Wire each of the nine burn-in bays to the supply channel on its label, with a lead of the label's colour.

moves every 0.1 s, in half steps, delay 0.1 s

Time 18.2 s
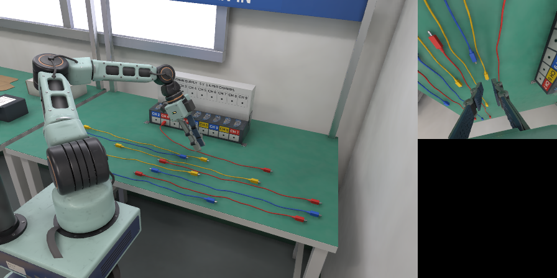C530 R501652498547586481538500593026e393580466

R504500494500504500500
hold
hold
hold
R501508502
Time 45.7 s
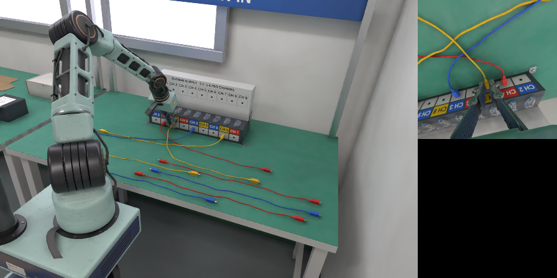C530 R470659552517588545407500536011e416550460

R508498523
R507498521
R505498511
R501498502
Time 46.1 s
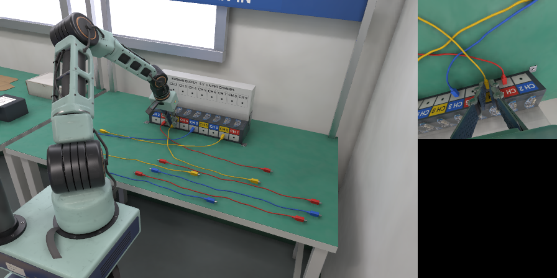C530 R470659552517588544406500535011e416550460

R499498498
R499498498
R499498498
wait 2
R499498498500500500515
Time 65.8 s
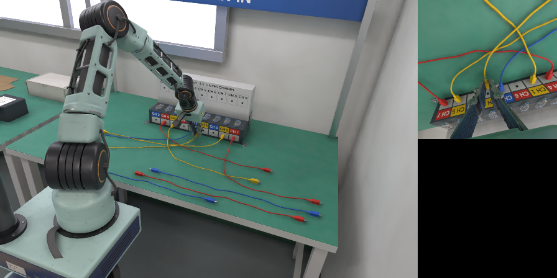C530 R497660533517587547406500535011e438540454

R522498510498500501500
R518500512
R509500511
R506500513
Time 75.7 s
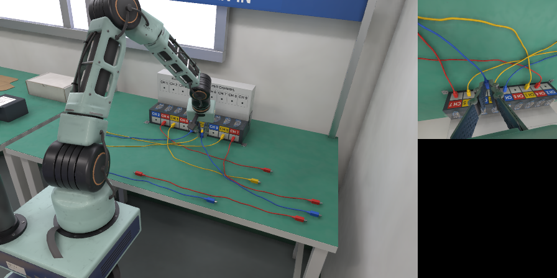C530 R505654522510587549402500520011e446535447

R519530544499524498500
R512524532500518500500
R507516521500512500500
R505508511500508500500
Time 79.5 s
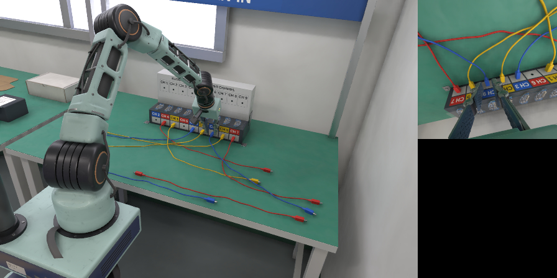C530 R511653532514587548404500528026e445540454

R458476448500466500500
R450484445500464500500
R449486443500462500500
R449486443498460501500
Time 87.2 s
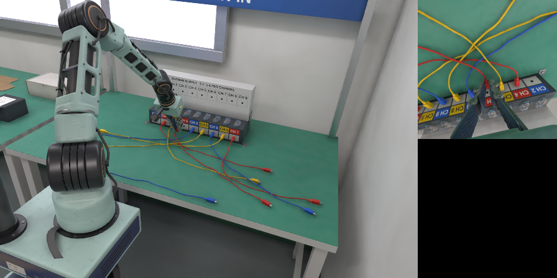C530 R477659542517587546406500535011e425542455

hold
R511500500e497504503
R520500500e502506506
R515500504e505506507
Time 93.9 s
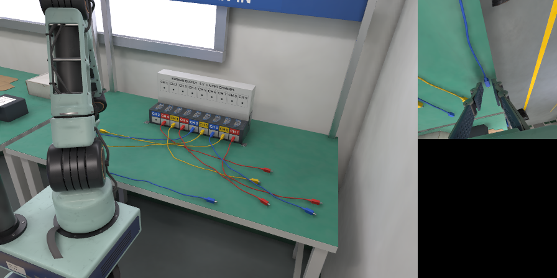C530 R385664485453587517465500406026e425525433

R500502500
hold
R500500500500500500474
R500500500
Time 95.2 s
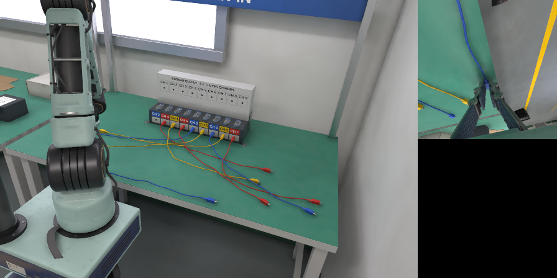C530 R386662485454587519462500407011e425524431

R517446499500524500500
R528452514500528500500
R542466536500532500500
R551474552500536500500
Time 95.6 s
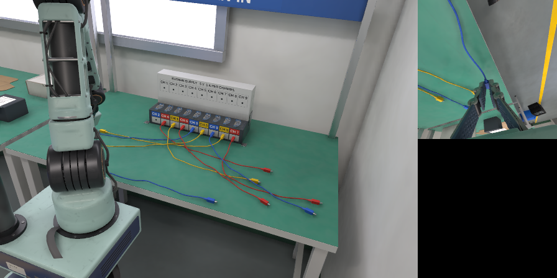C530 R392652488459587528444500417011e428518419

R554478559500536500500
R553482562500536500500
R552484560500536500500
R552484560502536499500
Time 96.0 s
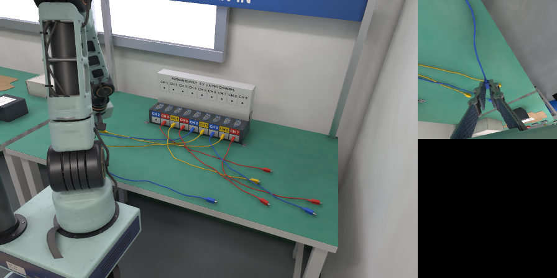C530 R403648501468587538423500436011e429518420

R550486561502536499500
R553492562500538500500e482508519
R552500560500536500500
R550506561500536500500
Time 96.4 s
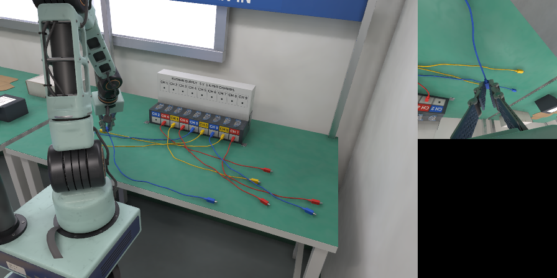C530 R415646515479587545409500459011e426520424

R553510562502536499500
R551512563502536499500
R550514561500536500500
R550514561500536500500
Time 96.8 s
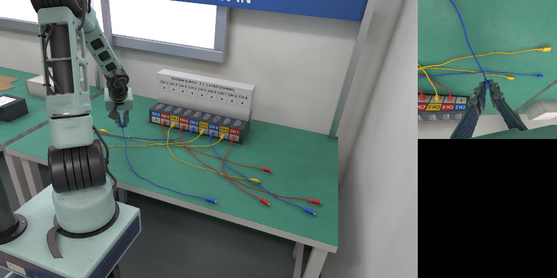C530 R426649528492587549401500485011e420526433

R550514561502536499500
R550512561502536499500
R550514561502536499500e444552546
R538518553502530499500
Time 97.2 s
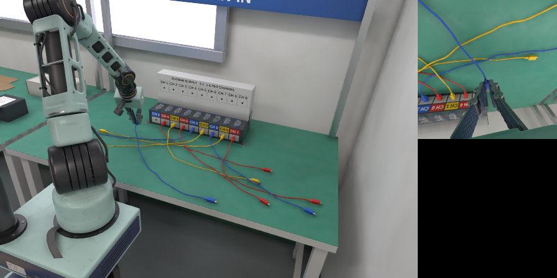C530 R438652542506587549401500512011e410535443

R529520546502526499500
R523524542500524500500
R517526539500520500500
R513524531500516500500
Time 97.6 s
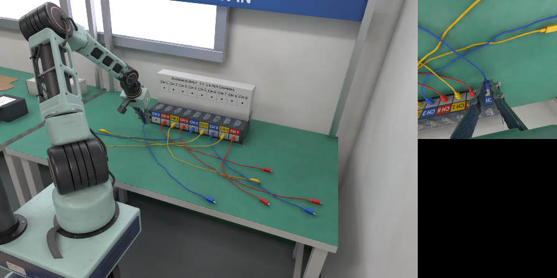C530 R443657551515587547405500530011e402547452

R509516520500510500500
R507506510502506499500
hold
R500500500
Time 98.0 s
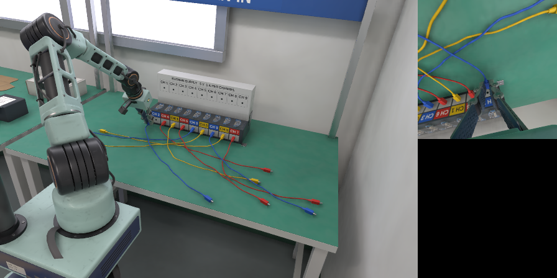C530 R445659554518587547406500535011e400551455

hold
hold
R509500500
R519500503498500501500
R516500506
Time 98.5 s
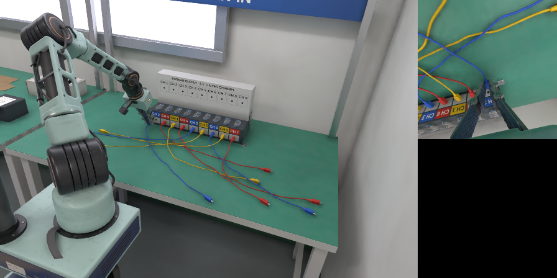C530 R447659555518587546406500535011e401551455

R508500509
R504500514
R507500517
R509500520
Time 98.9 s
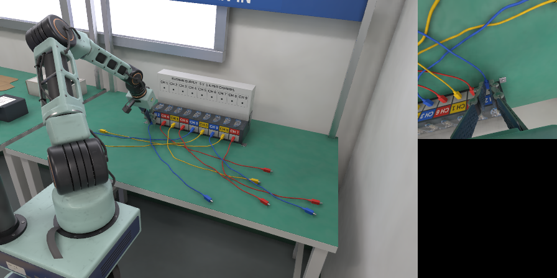C530 R448659557518587546406500535011e402553457

R508498523
R509498526
R510500528
R510500522
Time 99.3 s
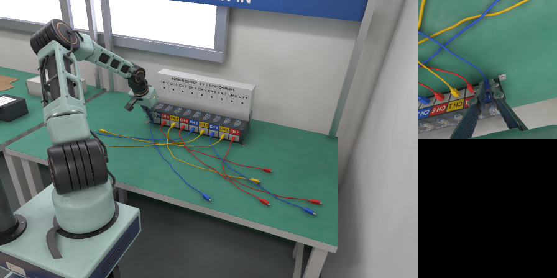C530 R449659560517588544406501535011e403556460

hold
R505500511e495500498
R501500502
R500500500
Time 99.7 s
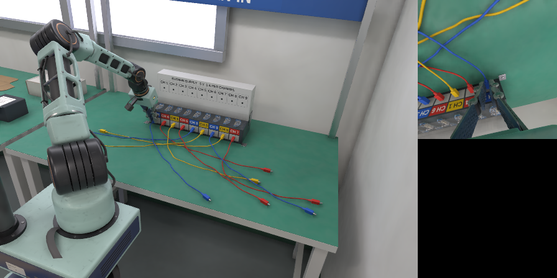C530 R449659560517587545406500535011e402555459

R499498498
hold
hold
R501498497500500500515
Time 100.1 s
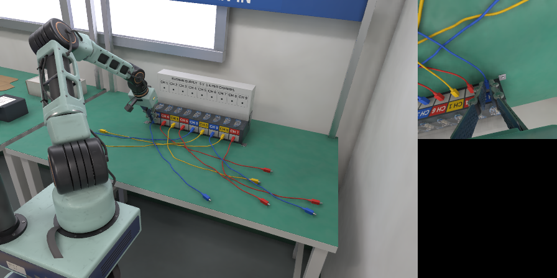C530 R449659560517587546406500535011e402555459

hold
hold
hold
R497496499500502500500
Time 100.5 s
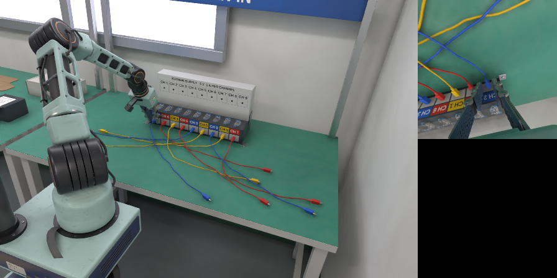C530 R449659559517587546406500535026e402555458

R497484493500504500500
R503472481500508500500
R514464468500514500500
R533468455500520500500
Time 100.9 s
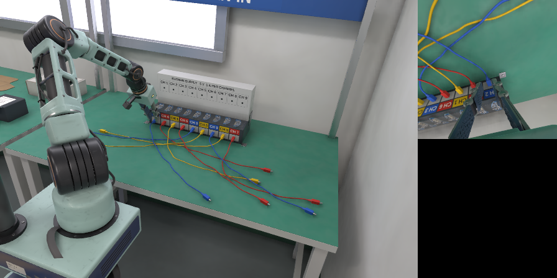C530 R450654555520587545409500541026e399552455

R556480443500526500500
R570490435500528500500e493486483
R575492433500528500500
R575492433500528500500
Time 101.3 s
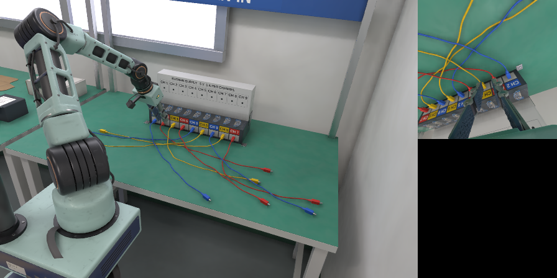C530 R464650542529587541419500558026e399547450

R575492433499528498500
R575492433497528499500
R575490433498530501500e499500498
R577490432500530500500e501502502
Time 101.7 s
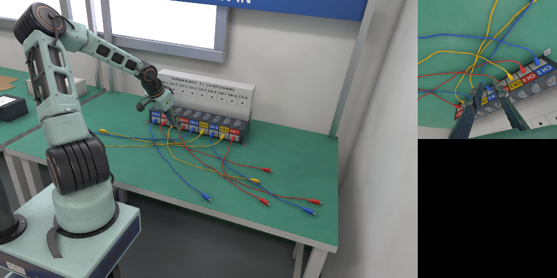C530 R480648527536587534433499574026e400545449

R575492433499528498500
R577494432499528498500
R577498432497528499500
R577500432500530500500
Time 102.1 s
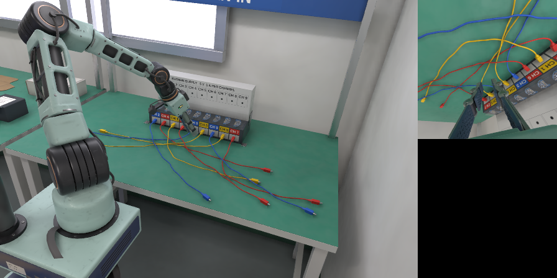C530 R497647512543587525450500586026e403544450

R575504433500530500500
R575504433499528498500e521514524
R575506433497528499500e523518527
R575506433500528500500e532518528
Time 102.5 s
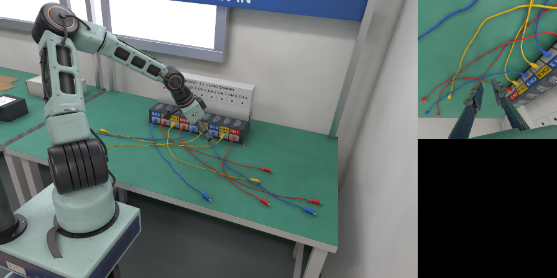C530 R513647497548587515470500595026e409546454

R577504432500528500500e538516527
R575504433499528498500
R579506431499530498500
R578506434500528500500
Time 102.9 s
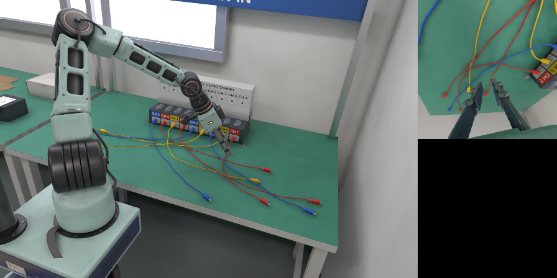C530 R530649482550587505491500600026e418549460

R577504432500528500500
R575504433499528498500e554530529
R576504434499528498500e556534528
R579506431500528500500e565534524
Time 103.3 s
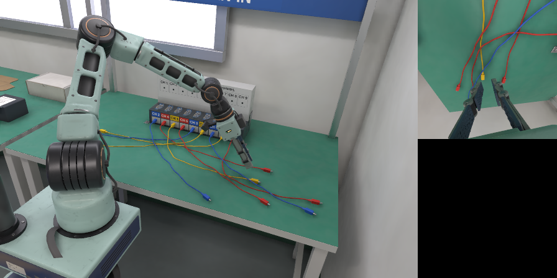C530 R546650467550586494512500599026e431555466

R579506431500528500500e571534519
R578504434499528498500
R576504434499528498500
R577504432500528500500
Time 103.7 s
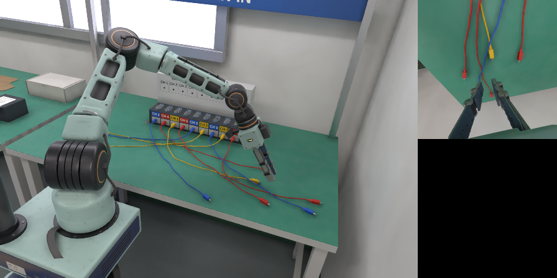C530 R564651453547587483533500594026e447562469

R579504431500528500500
R574504435499526498500e575540498
R566504441499524498500e569538494
R552504454501520497500e558532492
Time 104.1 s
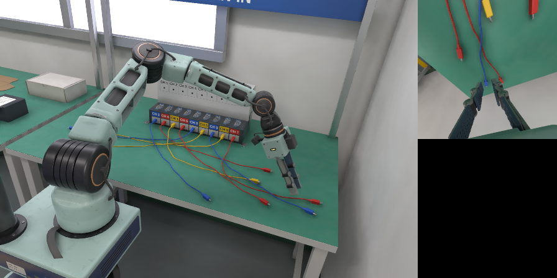C530 R580652438543587474552501586026e465570468

R539502468501514497500
R523500482
R509500492500502500500
hold
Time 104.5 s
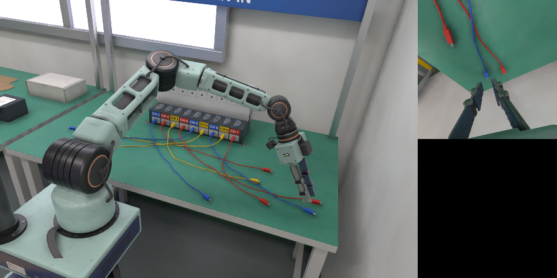C530 R585652433541586471557500582026e471573467

hold
R501500502
hold
R500500500
R500504500
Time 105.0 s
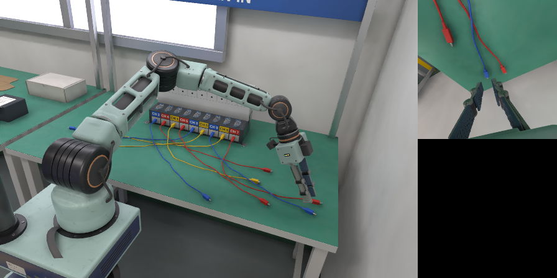C530 R585652434541586471557500582026e471573467

R502510499500502500500
R504522500
R505534502500504500500
R505536502
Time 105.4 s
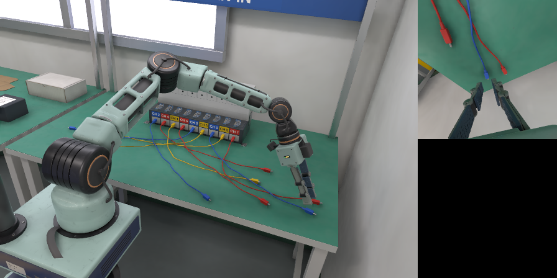C530 R586656433541586471558500581026e473576467

R504534500500502500500
R502528499500502500500
R500522500
R500514500
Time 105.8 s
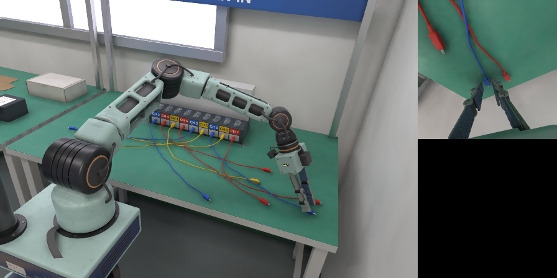C530 R587662434540586470560500580026e474580468

hold
hold
R501500502500500500474
hold
